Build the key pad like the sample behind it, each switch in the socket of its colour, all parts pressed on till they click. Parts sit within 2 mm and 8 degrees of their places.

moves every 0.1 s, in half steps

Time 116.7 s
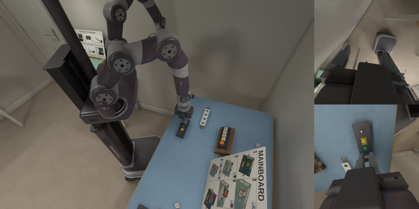C548 R515691378500600500410500543017e500565375 L494653518500600500504500400094e464540489

R500514497
R497518497500502500500
R497518497
R499516498
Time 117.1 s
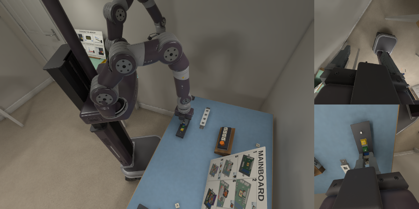C548 R516695378500600500411500545017e501569375 L494653518500600500504500400094e464540489

R499514498
R499512498
R497514497
R497520497
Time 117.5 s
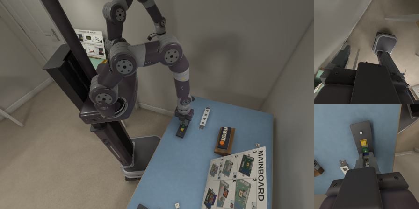C548 R516696378500600500410500545017e502570375 L494653518500600500504500400094e464540489

R497526497
R497526497
R499520498498500501500
R502500499500500500500 L500498497
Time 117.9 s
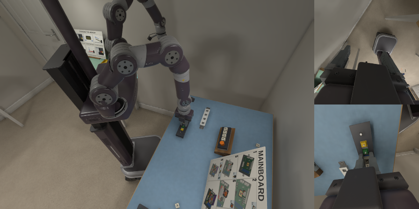C548 R516697378500600500410500545018e502571375 L494654518500600500504500400094e464540489

hold
hold
hold
hold
